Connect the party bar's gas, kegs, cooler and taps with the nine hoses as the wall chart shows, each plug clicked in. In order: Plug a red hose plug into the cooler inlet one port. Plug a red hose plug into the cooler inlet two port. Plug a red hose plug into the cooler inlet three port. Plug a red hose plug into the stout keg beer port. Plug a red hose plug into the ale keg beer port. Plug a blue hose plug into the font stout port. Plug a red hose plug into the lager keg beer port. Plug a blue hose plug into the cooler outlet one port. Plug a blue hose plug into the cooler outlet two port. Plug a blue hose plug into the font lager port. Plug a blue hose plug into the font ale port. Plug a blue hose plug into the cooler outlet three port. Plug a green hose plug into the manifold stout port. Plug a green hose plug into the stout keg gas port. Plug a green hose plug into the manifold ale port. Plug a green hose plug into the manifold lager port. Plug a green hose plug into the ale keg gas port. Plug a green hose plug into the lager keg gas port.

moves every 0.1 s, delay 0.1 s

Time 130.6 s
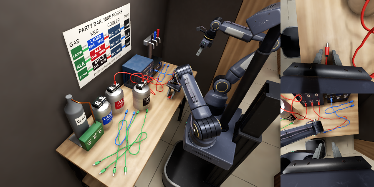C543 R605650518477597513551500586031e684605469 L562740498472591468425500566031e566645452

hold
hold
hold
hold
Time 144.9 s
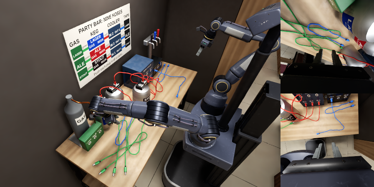C543 R605650518477597513551500586031e684605469 L467701405534591525483479596031e516629361

L498509492498518505500
L498509492498519505500
L498509492498519506500
L498508492499518506500
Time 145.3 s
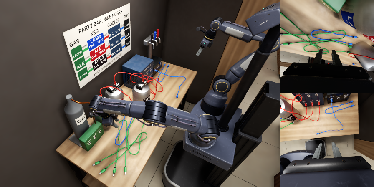C543 R605650518477597513551500586031e684605469 L466705403533593515508481598031e515630363

L497509492499518505500
L497509492498518505500
L497509493499518506500
L498509493499518506500
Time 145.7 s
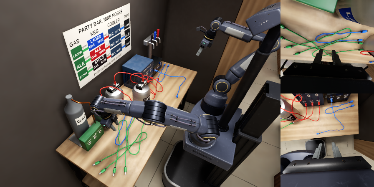C543 R605650518477597513551500586031e684605469 L464709399529596505536485592031e515631364

L498509493499518506500
L497509494500518506500e501500495
L497509494500518506500e501501493
L498510495500518506500
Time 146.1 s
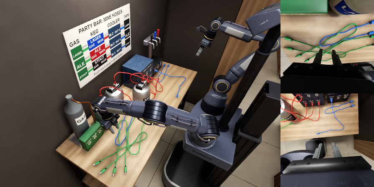C543 R605650518477597513551500586031e684605469 L463714397520598497560490579031e515630363

L498510495501518506500
L498511496502518506500
L498512497502517505500
L498513497502518505500
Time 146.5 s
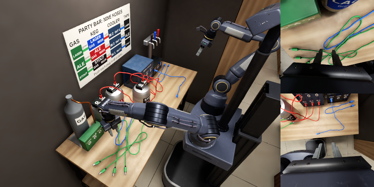C543 R605650518477597513551500586031e684605469 L461718395510599494580495559031e516629360

L499514497503518505500
L500514498504517504500
L500515499504514503500
L500517500503509502500
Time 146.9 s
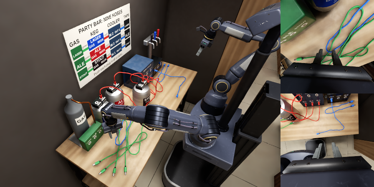C543 R605650518477597513551500586031e684605469 L461726394502600498594499534031e516631356

L501517500
L501510500
hold
L501499500
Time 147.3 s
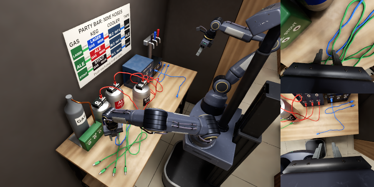C543 R605650518478597513551500586031e684605469 L460731394501600499596499529031e515633355

hold
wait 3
L500502500500504500493
L500505501500507500500
L500504500500505500500
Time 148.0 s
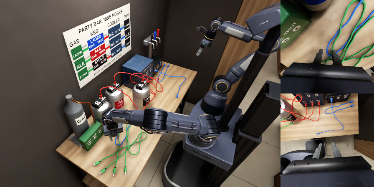C543 R605650518477597513551500586031e684605469 L460732394501600499596499527031e515633355

hold
hold
L501499500
L501502501500504501500
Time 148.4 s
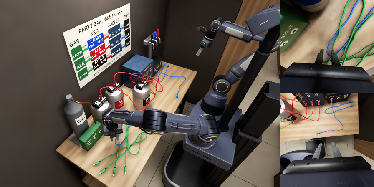C543 R605650518477597513551500586031e684605469 L460733394501600499597499522024e515634355

L500506501500507501500
L500507501500508500500
L499507500500508500500
L500506500501506500500
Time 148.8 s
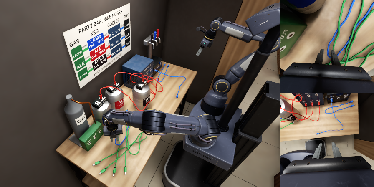C543 R605650518478597513551500586031e684605469 L460736394500600499599500511024e513636355

L501505500501503500500
L501505500
L501506500
L500506500
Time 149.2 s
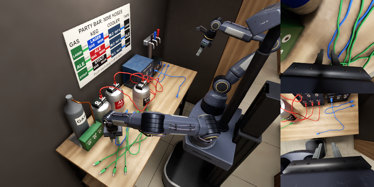C543 R605650518477597513551500586031e684605469 L460739394500600500600500508024e513638355

L500506500
L501506500
L501506500
hold
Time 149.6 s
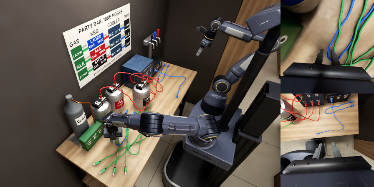C543 R605650518477597513551500586031e684605469 L460741394500600500600500508024e512639355

L501504500500500501476
hold
hold
hold
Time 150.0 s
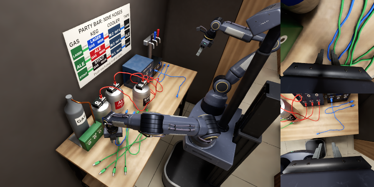C543 R605650518477597513551500586031e684605469 L460741395500600500600500508015e512639355

hold
L501499499
hold
hold
L502489500
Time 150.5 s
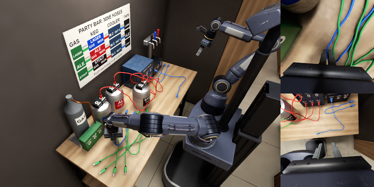C543 R605650518478597513551500586031e684605469 L460742395500600500600500508005e512640355

L503478500
L504469502e509485496
L505465503
L507464504
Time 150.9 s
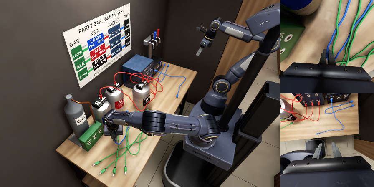C543 R605650518478597513551500586031e684605469 L460734395499600500600501508005e514635354

L508465505
L508464507
L509464508
L511467510
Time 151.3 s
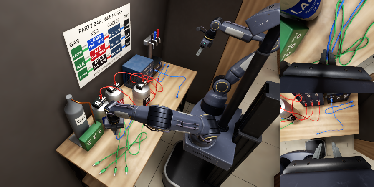C543 R605650518478597513551500586031e684605469 L463719397499600500600501509005e520627354

L512467512
L513467512
L513467512
L513467512
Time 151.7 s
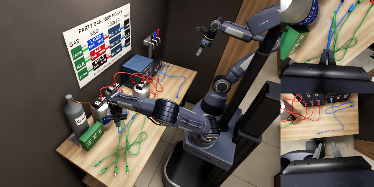C543 R605650518478597513551500586031e684605469 L469703402499600500600501508005e527618356

L512467511
L512467510e509491501
L513467509
L513466509
